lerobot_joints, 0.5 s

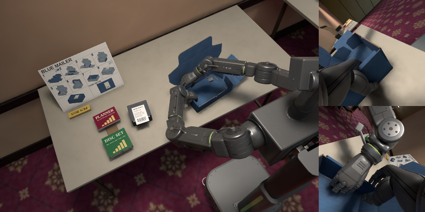R joints 61 -4 -70 42 -96 50 124, 583 125 865, 10 6 -99, 9 99 7, 29, tips 13 18 105, 17 60 105, 3 60 105, -10 61 102, -23 62 92. L joints 44 32 -61 70 84 -63 -67, 514 141 782, -1 8 -100, -4 100 8, 5, tips 13 -33 103, 17 -51 104, 4 -50 104, -10 -48 102, -24 -50 92. Torso joints 771. Base. Camera -138 546 2112, 48 -15 -87, -43 -90 -9
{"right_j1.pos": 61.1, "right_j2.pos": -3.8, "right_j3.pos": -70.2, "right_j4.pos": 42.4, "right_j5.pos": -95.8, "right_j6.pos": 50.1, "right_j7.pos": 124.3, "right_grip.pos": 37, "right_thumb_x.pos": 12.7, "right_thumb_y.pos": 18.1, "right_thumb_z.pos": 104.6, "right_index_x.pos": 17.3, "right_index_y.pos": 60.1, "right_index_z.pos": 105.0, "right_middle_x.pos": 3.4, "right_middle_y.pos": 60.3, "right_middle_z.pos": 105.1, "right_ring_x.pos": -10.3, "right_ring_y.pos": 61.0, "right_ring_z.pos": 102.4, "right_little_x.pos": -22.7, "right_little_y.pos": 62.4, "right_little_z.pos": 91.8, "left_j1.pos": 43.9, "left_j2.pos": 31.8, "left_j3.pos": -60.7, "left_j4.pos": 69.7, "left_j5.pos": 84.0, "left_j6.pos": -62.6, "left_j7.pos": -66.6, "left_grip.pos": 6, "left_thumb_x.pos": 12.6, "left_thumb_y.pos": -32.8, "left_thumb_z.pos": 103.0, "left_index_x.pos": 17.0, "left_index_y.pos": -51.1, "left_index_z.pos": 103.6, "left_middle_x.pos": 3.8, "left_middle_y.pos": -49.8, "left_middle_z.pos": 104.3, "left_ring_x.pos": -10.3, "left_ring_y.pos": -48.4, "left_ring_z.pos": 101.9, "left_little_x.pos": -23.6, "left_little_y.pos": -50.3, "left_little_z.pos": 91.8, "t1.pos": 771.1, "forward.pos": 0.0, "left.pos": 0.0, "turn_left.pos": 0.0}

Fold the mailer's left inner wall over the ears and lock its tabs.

{"right_j1.pos": 61.1, "right_j2.pos": -7.9, "right_j3.pos": -72.5, "right_j4.pos": 32.1, "right_j5.pos": -89.1, "right_j6.pos": 47.4, "right_j7.pos": 114.9, "right_grip.pos": 37, "right_thumb_x.pos": 13.0, "right_thumb_y.pos": 18.7, "right_thumb_z.pos": 104.7, "right_index_x.pos": 17.8, "right_index_y.pos": 60.3, "right_index_z.pos": 105.1, "right_middle_x.pos": 3.4, "right_middle_y.pos": 60.3, "right_middle_z.pos": 105.0, "right_ring_x.pos": -10.4, "right_ring_y.pos": 60.9, "right_ring_z.pos": 102.4, "right_little_x.pos": -22.7, "right_little_y.pos": 62.2, "right_little_z.pos": 91.8, "left_j1.pos": 43.9, "left_j2.pos": 31.5, "left_j3.pos": -60.7, "left_j4.pos": 68.7, "left_j5.pos": 84.2, "left_j6.pos": -62.7, "left_j7.pos": -67.1, "left_grip.pos": 0, "left_thumb_x.pos": 12.7, "left_thumb_y.pos": -40.9, "left_thumb_z.pos": 100.4, "left_index_x.pos": 16.9, "left_index_y.pos": -44.8, "left_index_z.pos": 101.7, "left_middle_x.pos": 3.7, "left_middle_y.pos": -44.7, "left_middle_z.pos": 102.1, "left_ring_x.pos": -10.1, "left_ring_y.pos": -45.0, "left_ring_z.pos": 100.4, "left_little_x.pos": -23.6, "left_little_y.pos": -49.3, "left_little_z.pos": 91.8, "t1.pos": 770.7, "forward.pos": 0.0, "left.pos": 0.0, "turn_left.pos": 0.0}
